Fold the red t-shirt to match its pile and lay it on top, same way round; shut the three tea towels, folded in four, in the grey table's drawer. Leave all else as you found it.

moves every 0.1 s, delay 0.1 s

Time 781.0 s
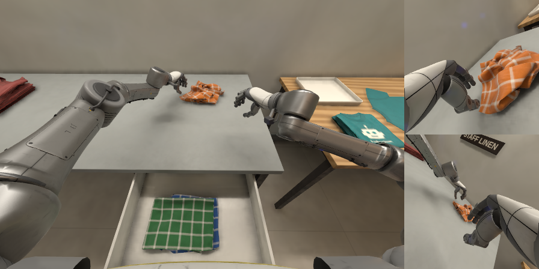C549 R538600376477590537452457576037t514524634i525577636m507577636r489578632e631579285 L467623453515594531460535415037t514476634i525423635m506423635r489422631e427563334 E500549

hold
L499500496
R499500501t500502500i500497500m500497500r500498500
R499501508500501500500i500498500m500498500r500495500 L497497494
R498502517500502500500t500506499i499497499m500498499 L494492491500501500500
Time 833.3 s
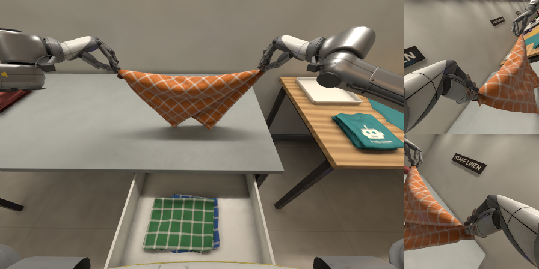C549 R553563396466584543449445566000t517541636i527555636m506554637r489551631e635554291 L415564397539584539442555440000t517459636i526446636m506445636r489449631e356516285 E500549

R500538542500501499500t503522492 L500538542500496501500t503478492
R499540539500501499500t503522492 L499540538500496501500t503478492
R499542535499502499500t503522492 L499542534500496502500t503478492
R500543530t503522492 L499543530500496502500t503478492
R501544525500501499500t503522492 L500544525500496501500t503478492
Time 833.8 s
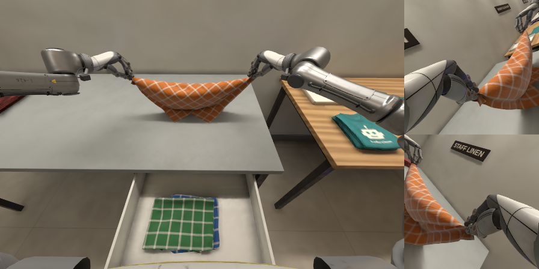C549 R553585417468585541449448568000t517541636i527555636m506554637r489551631e624563303 L414586418535585539444552435000t517459636i526446636m506445636r489449631e365532303 E500549

R501543520500501498500t503522492 L500542520500496501500t503478492
R500540515500502499500t503522492 L500540515500496502500t503478492e516529519
R500534510499502499500t503522492 L500534510499496502500t503478492e513525515
R501524505t503522492 L501522505499496501500t503478492e509518509
R501513501500501499500t503522492 L500511501500497501500t503478492
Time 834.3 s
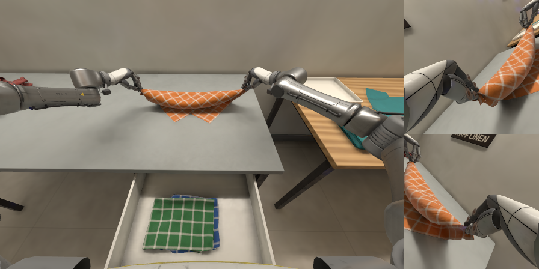C549 R553606426470586540450450570000t517541636i527555636m506554637r489551631e617570308 L414607427531587539448550431000t517459636i526446636m506445636r489449631e371545310 E500549

R500504498500501499500t503522492 L500504499t503478492
R501500498t503522492 Lt503478492
Rt503522492 L501498499t503478492
Rt503522492 Lt503478492
Rt503522492 Lt503478492
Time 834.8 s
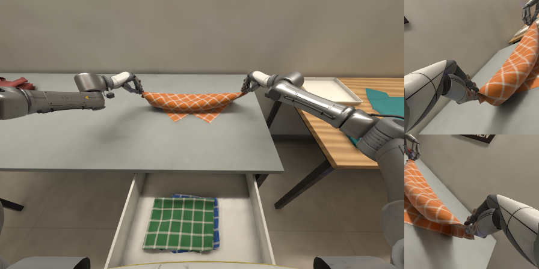C549 R553608427471587541450450571000t517541636i527555636m506554637r489551631e616572308 L414609427529587540449550430000t517459636i526446636m506445636r489449631e371546310 E500549

Rt503522492 Lt503478492
Rt503522492 Lt503478492
Rt503522492 Lt503478492
Rt503522492 Lt503478492
Rt503522492 Lt503478492
Rt503522492 Lt503478492
Rt503522492 Lt503478492
Rt503522492 Lt503478492
Rt503522492 Lt503478492
Rt503522492 Lt503478492
Rt503522492 Lt503478492
Rt503522492 Lt503478492
Rt503522492 Lt503478492
Rt503522492 Lt503478492
Rt503522492 Lt503478492
Rt503522492 Lt503478492
Rt503522492 Lt503478492
Rt503522492 Lt503478492
Rt503522492 Lt503478492
Rt503522492 Lt503478492
Rt503522492 Lt503478492
Rt503522492 Lt503478492
Rt503522492 Lt503478492
Rt503522492 Lt503478492
Rt503522492 Lt503478492
Rt503522492 Lt503478492
Rt503522492 Lt503478492
Rt503522492 Lt503478492
R499499501t503522492 L501500500500499500500t503478492
R499500506500501500500t503522492 L501501505500498500500t503478492
R499502512t503522492 L502503511499497500500t503478492
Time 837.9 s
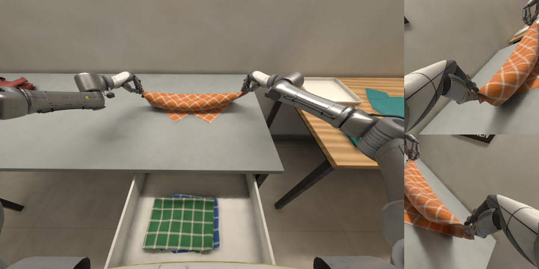C549 R553608428471587541450450571000t517541636i527555636m506554637r489551631e615572309 L414609428529587540449550430000t517459636i526446636m506445636r489449631e371547311 E500549

R499503518500502500500t503522492 L503506516499496501500t503478492
R498503519500503500500t503522492 L504508517499495501500t503478492
R498504515500503500500t503522492 L504510515499494501500t503478492
R498503511501503500500t503522492 L504511511499494502500t503478492
R498503507501503499500t503522492 L505513508498496502500t503478492
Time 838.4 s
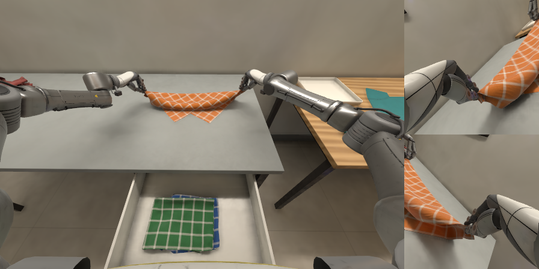C549 R552610436472587541452450573000t517541636i527555636m506554637r489551631e608571314 L415613436526588540454548425000t517459636i525446636m506445636r489449631e378550316 E500549

R498503504500503499500t503522492 L506515506497497502500t503478492
R497504503500503500500t503522492 L506517506497497502500t503478492
R498504502500503500500t503522492 L506518504497497502500t503478492
R498502500t503522492 L506515501498498502500t503478492
R498500498501501500500t503522492 L504509499t503478492
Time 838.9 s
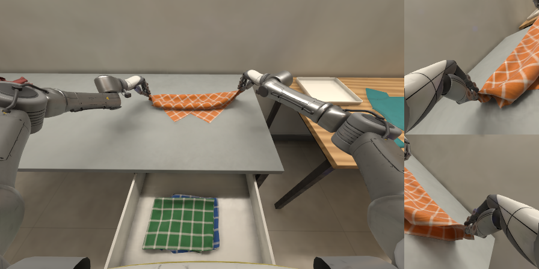C549 R551613439475587542456451575000t517541636i527555636m506554637r489551631e604575316 L418623440520591536457541420000t517459636i525446636m506445636r489449631e386555321 E500549

Rt503522492 L502504498500499501500t503478492
Rt503522492 Lt503478492
Rt503522492 Lt503478492
Rt503522492 Lt503478492
Rt503522492 Lt503478492
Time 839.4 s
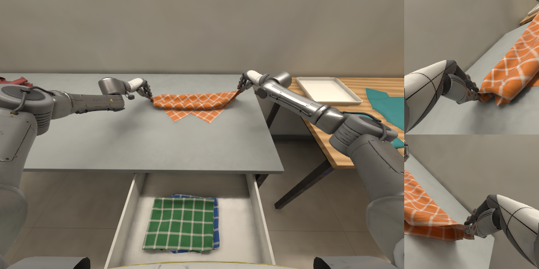C549 R551613440475587543457450575000t517541636i527555636m506554637r489551631e604576316 L419625440519591536458541419000t517459636i525446636m506445636r489449631e387556322 E500549

Rt503522492 Lt503478492
Rt503522492 L500499497t503478492
Rt503522492 L500499496t503478492
Rt503522492 Lt503478492
Rt503522492 Lt503478492
Rt503522492 Lt503478492
Rt503522492 Lt503478492
Rt503522492 Lt503478492
Rt503522492 Lt502484494i498507497m500503498r500496500
Rt503522492 L501499498t500499497i500491501m501491499r500487501
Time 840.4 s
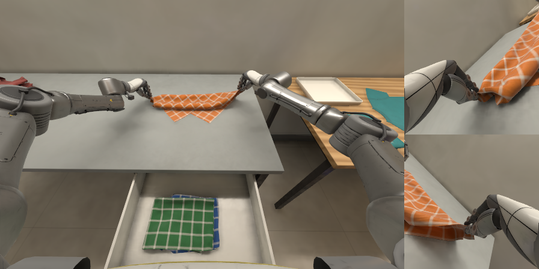C549 R551613439475587543457450575000t517541636i527555636m506554637r489551631e604576316 L419625440519591536458541419000t517459636i525446636m506445636r489449631e386556321 E500549

Rt503522492 Lt498512498i501483500m500487498r500475502
Rt503522492 Lt498515500i500481500m500482500r500482500
Rt503522492 Lt498514501i499487499
Rt503522492 Lt499506500r500497499
Rt503522492
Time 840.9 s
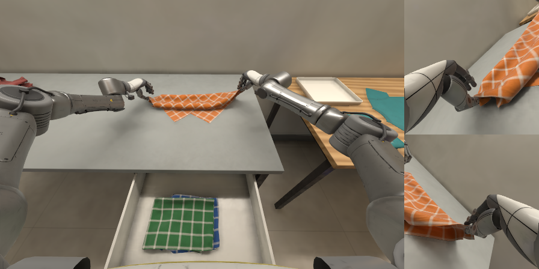C549 R551613439475587543457450575000t517541636i527555636m506554637r489551631e604576316 L419625440519591536458541419029t515472634i525426636m506426635r489426632e386556321 E500549

Rt503522492
Rt503522492
Rt503522492
Rt503522492
Rt503522492
Rt503522492
Rt503522492
Rt503522492
Rt503522492
Rt503522492 L497495496499500500500
Rt503522492 L492491495
Rt503522492 L490484492499500501500
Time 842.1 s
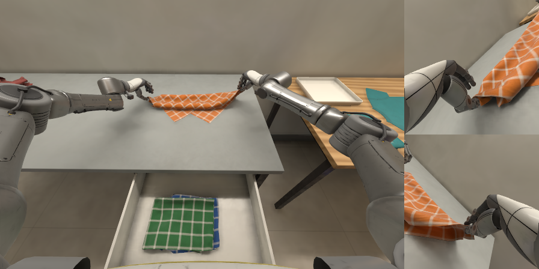C549 R551613439475587543457450575000t517541636i527555636m506554637r489551631e604576316 L417624439519592535458540419033t515474634i525425635m506425636r489424632e385554321 E500549

Rt503522492 L493480489498501501500
Rt503522492 L496476487496502502500
Rt503522492 L500476485495502502500
Rt503522492 L502475483496502502500
Rt503522492 L503475482496502502500
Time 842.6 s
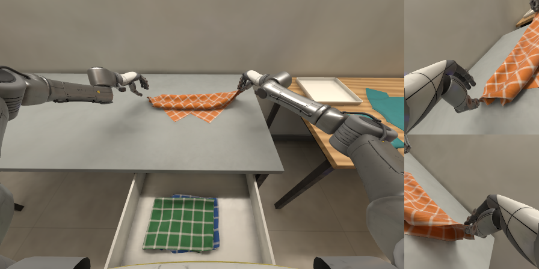C549 R551613439475587543457450575000t517541636i527555636m506554637r489551631e604576316 L415612433516594530454534418033t515474634i525425635m506425636r489424632e381538318 E500549

Rt503522492 L503478484496502502500
Rt503522492 L503483487496502501500
R500499498t503522492 L503490491
Rt503522492
Rt503522492
